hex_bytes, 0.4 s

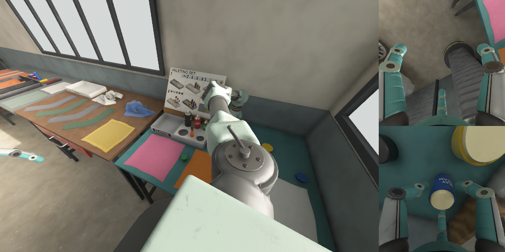R 292 601 658, 0 100 0, -84 0 55, 59, tips 0 -37 146, 32 18 146, -33 19 146. L -479 317 136, 0 100 0, 50 0 87, 142, tips 0 82 147, 71 -41 147, -71 -41 147. Base. Head -60 42. Camera 664, 0 67 74, 100 0 0

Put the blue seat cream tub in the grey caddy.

800800800800800800ACC8008428007BE7E28068427DF800800800800800800800000800800800800800800800800800800800800800800
